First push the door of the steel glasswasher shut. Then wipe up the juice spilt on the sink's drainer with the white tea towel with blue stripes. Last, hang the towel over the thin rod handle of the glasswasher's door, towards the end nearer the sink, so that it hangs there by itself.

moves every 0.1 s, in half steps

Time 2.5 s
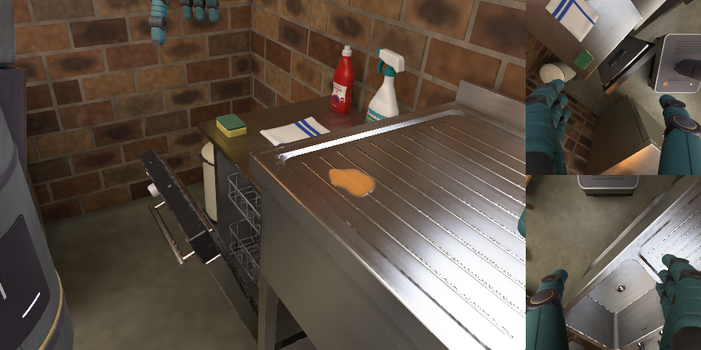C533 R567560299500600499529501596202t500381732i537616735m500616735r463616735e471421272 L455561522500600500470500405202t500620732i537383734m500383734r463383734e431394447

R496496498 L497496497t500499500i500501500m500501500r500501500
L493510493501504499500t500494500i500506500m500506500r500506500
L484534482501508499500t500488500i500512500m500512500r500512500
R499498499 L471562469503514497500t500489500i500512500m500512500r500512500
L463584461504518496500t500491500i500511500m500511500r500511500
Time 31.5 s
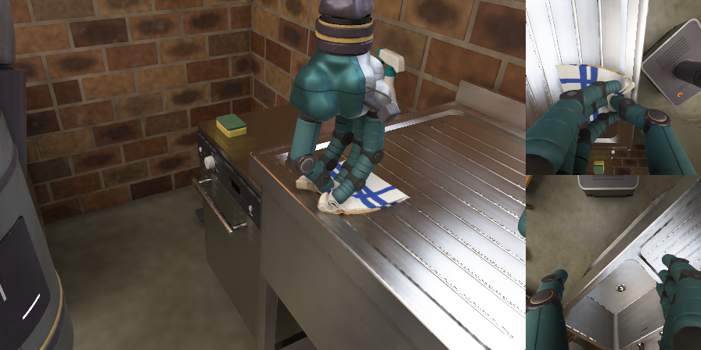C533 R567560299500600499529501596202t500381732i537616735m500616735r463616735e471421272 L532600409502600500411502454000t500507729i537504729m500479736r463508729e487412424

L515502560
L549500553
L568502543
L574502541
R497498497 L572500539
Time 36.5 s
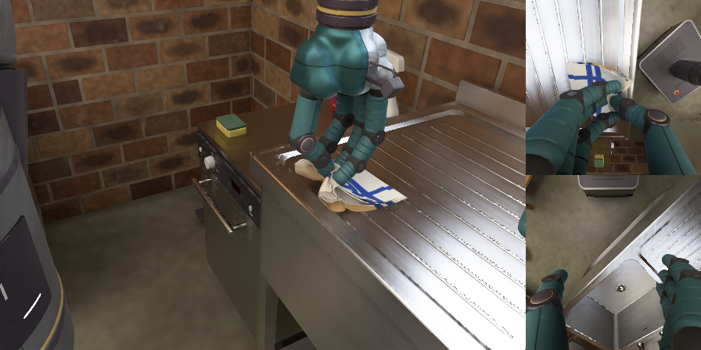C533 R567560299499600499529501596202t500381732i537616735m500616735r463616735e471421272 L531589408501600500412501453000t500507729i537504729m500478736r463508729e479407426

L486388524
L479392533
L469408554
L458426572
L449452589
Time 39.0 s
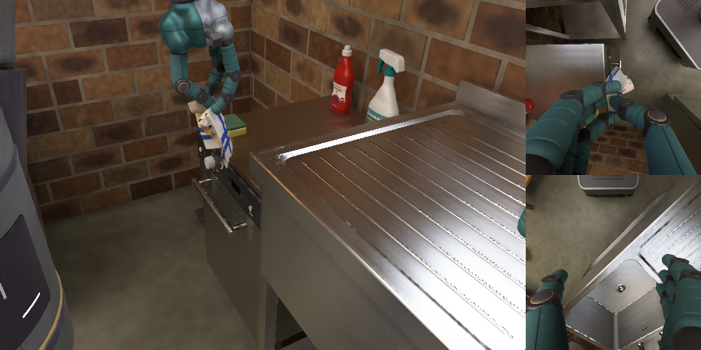C533 R567560299500600499529501596202t500381732i537616735m500616735r463616735e471421272 L473599490515598508412517455000t500506729i537504729m500478736r463508729e437405461

L477538516505500490500
L477538516505500490500
L477542516506500489500e471548557
L475564520509498480500e463574578
L475584520514500474500e457606598
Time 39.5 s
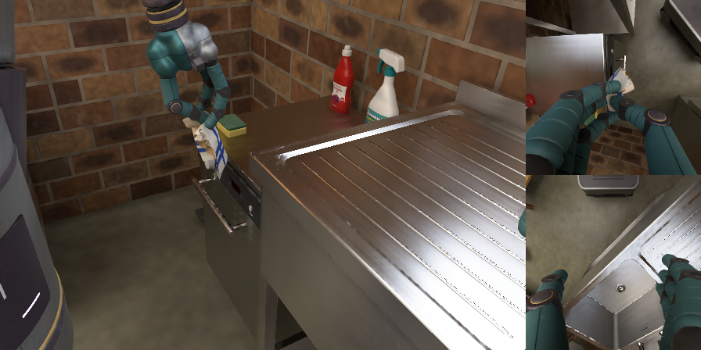C533 R567560299500600499529501596202t500381732i537616735m500616735r463616735e471421272 L468613496526595514415530456000t500506729i537504729m500478736r463508729e428417477

L480592516515500469500e464626599
L490586512517500468500e487634589
L501580507517498468500e505642578
L507576507517498468500e508650570
L512574507517500468500e499656561
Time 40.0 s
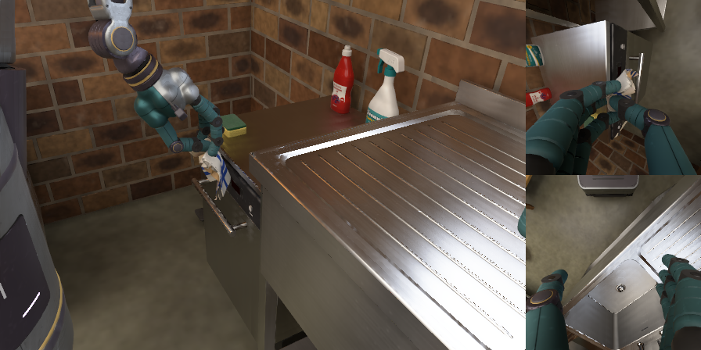C533 R567560299500600499529501596202t500381732i537616735m500616735r463616735e471421272 L468635500551582526428558462000t500506728i537504729m500477737r463508729e422451499

L519570512518500469500e480656552
L522560512518498472500e470646539
L524550511515498475500
L517534506510500482500
L507514502
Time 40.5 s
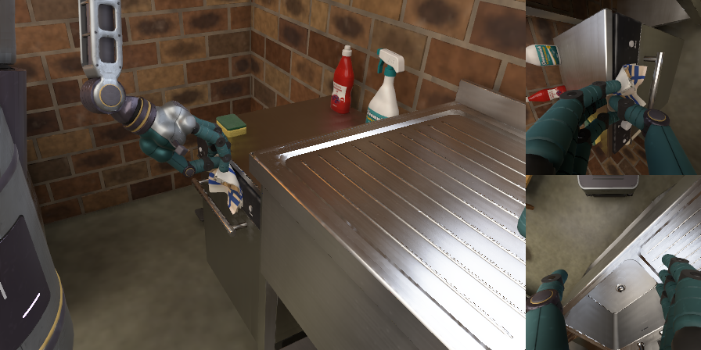C533 R567560299500600499529501596202t500381732i537616735m500616735r463616735e471421272 L474648503567565535442576470000t500505728i537504729m500477737r463508729e415484508

hold
hold
hold
hold
hold
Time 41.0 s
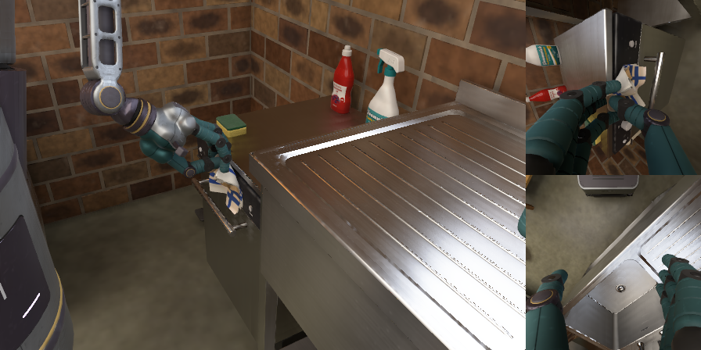C533 R567560299500600499529501596202t500381732i537616735m500616735r463616735e471421272 L474648503567566535442575470000t500505728i537504729m500477737r463508729e415485508

L500498497
hold
hold
hold
hold
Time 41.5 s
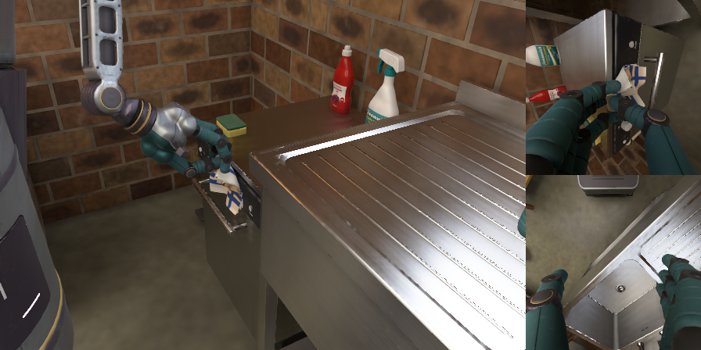C533 R567560299500600499529501596202t500381732i537616735m500616735r463616735e471421272 L475648503567566535442575470000t500505728i537504729m500477737r463508729e415485508

hold
hold
L499508501500510497500
L500522503500520497500
L496536504500518497500
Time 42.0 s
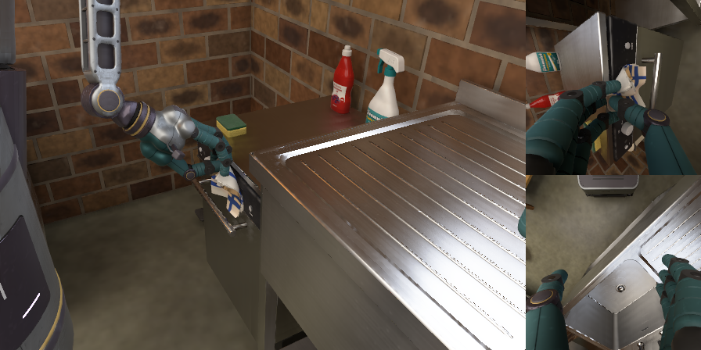C533 R567560299500600499529501596202t500381732i537616735m500616735r463616735e471421272 L475651503571565529440576475000t500505728i537504729m500477737r463508729e415487508

L496538501501512499500
L494542497
L495544494
L495548494499494501500
L492552494500490503500
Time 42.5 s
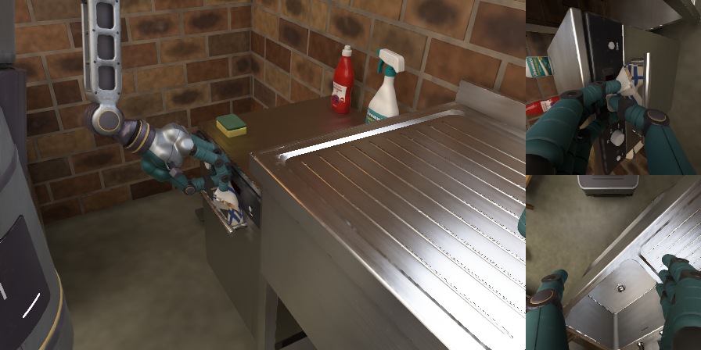C533 R567560299500600499529501596202t500381732i537616735m500616735r463616735e471421272 L474664503571564528440577476000t500505728i537504729m500477737r463508729e414499508

L492554491498488504500e500556497
L490556490500486506500e502556496
L489552488500488506500
L486548485498490507500
L481538482496492507500
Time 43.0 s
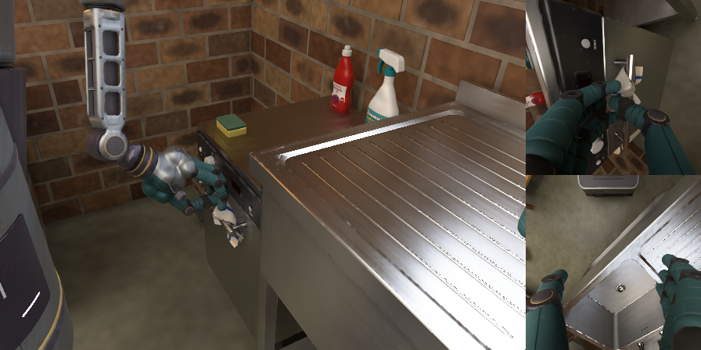C533 R567560299500600499529501596202t500381732i537616735m500616735r463616735e471421272 L472679500566567533440574469000t500505728i537504729m500477737r463508729e414514507

L475530477496496507500
L472526476498500507500
L474526478
L475526482498500504500
L475528482
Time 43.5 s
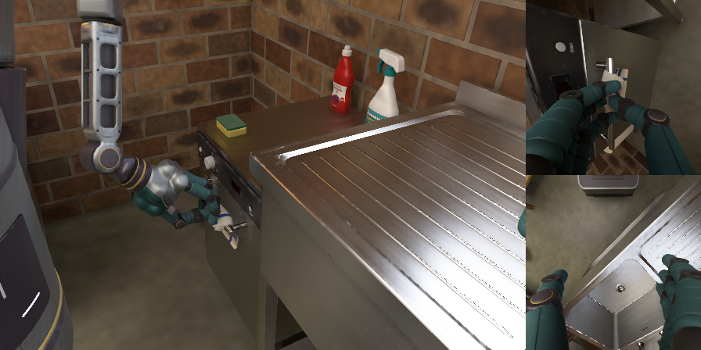C533 R567560299500600499529501596202t500381732i537616735m500616735r463616735e471421272 L465687495563571533437571468000t500505728i537504729m500477737r463508729e413521506

L479528484
L483526488
L489516494
hold
hold
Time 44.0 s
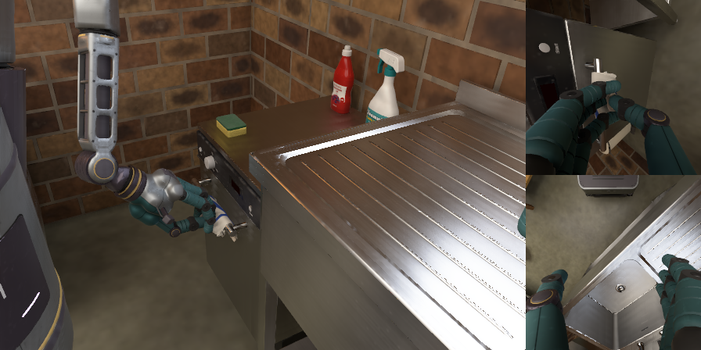C533 R567560299500600499529501596202t500381732i537616735m500616735r463616735e471421272 L462692493563571533437571468000t500505728i537504729m500477737r463508729e411527504

hold
hold
hold
hold
hold
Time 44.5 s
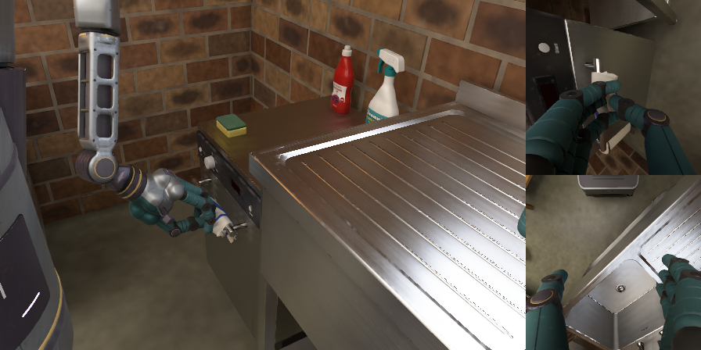C533 R567560299500600499529501596202t500381732i537616735m500616735r463616735e471421272 L462692493562571533437570467000t500505728i537504729m500477737r463508729e412526505

hold
hold
hold
hold
hold
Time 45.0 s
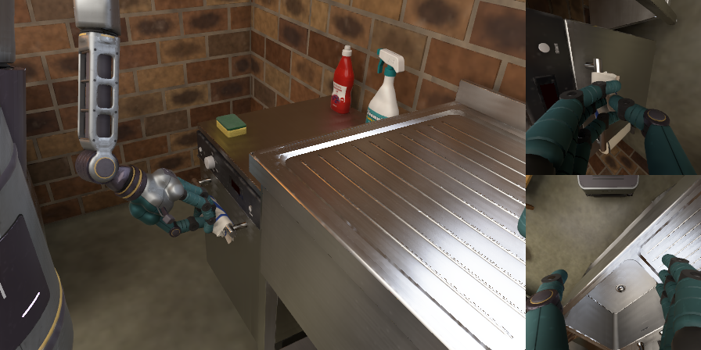C533 R567560299500600499529501596202t500381732i537616735m500616735r463616735e471421272 L462692493562571533437570467000t500505728i537504729m500477737r463508729e412526505

hold
hold
hold
hold
hold
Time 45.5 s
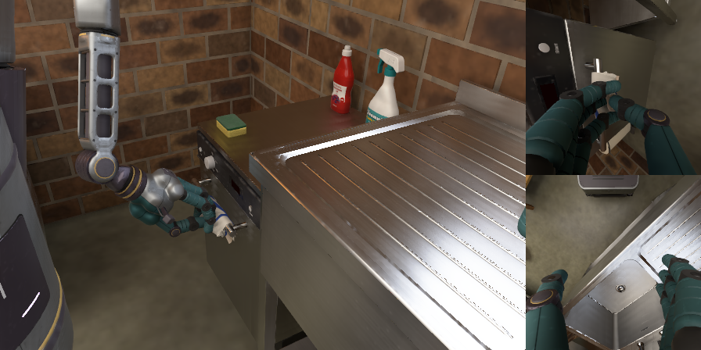C533 R567560299500600499529501596202t500381732i537616735m500616735r463616735e471421272 L462692493562571533437570467000t500505728i537504729m500477737r463508729e412526505

hold
hold
hold
hold
hold
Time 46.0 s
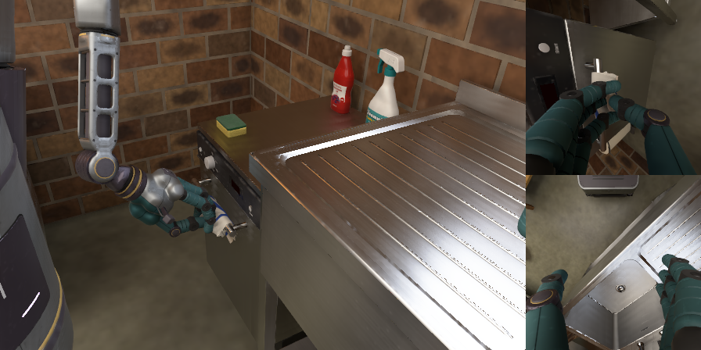C533 R567560299500600499529501596202t500381732i537616735m500616735r463616735e471421272 L462692493562571533437570467000t500505728i537504729m500477737r463508729e412526505

hold
hold
hold
hold
hold
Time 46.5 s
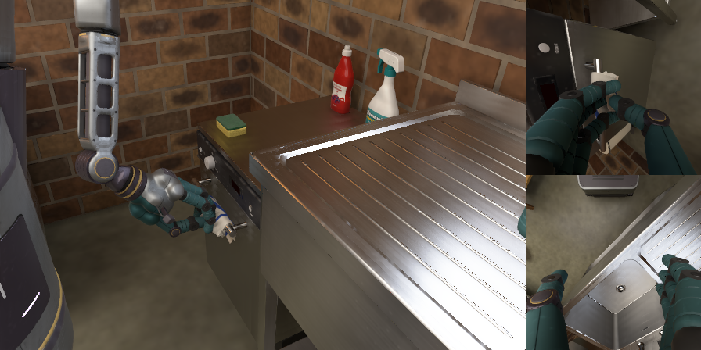C533 R567560299500600499529501596202t500381732i537616735m500616735r463616735e471421272 L462692493562571533437570467000t500505728i537504729m500477737r463508729e412526505

hold
hold
Lt500512502m500499498
Lt500513501
Lt500519505m500499498
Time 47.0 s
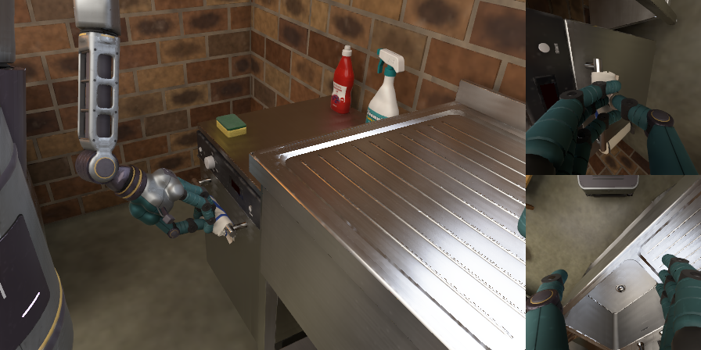C533 R567560299500600499529501596202t500381732i537616735m500616735r463616735e471421272 L462692493562571533437570467009t500514729i537504729m500477735r463508729e412526505

Lt500521506
Lt500522505
Lt500519503
Lt500518501
Lt500518501
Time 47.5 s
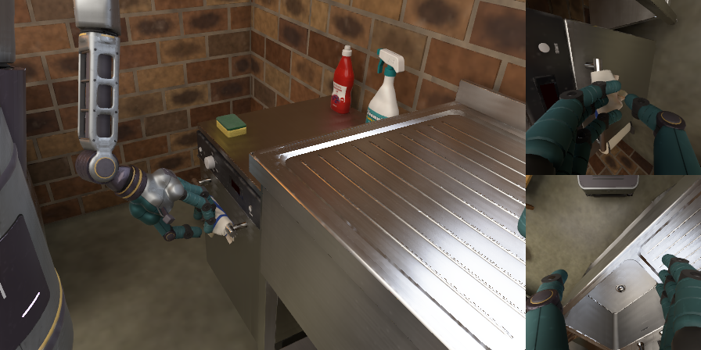C533 R567560299500600499529501596202t500381732i537616735m500616735r463616735e471421272 L462692493562571533437570467038t500543735i537504729m500477734r463508729e412526505

Lt500518500
Lt500518499
Lt500517499
Lt500517498
Lt500517497
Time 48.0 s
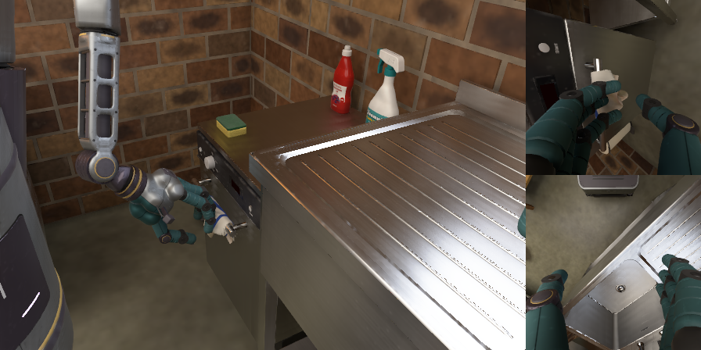C533 R567560299500600499529501596202t500381732i537616735m500616735r463616735e471421272 L462692493562571533437570467064t500569734i537504729m500477734r463508729e412526505

L499496499t500482498i500473505m500483500r500473505
L493492496i500451506m500478500r500452506
L488486493t500483499i500458504m500477500
L478480488i500476501m500486500e480492502
L468474483i500486500m500493500r500481500
